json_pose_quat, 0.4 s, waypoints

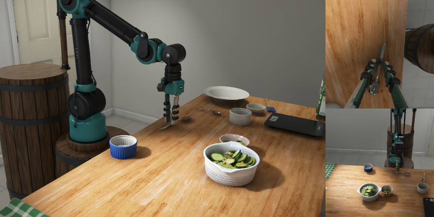R 635 -17 35, 0 -1 -100, -97 26 -1, 24. Camera 1192 -1053 499, -47 82 -34, 86 51 4
{"arm": {"position": [0.635, -0.017, 0.035], "rotation": [0.001, 0.608, -0.794, 0.005], "gripper": 0.024}}

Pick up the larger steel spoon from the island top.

{"arm": {"position": [0.635, -0.016, 0.021], "rotation": [0.001, 0.608, -0.794, 0.001]}}
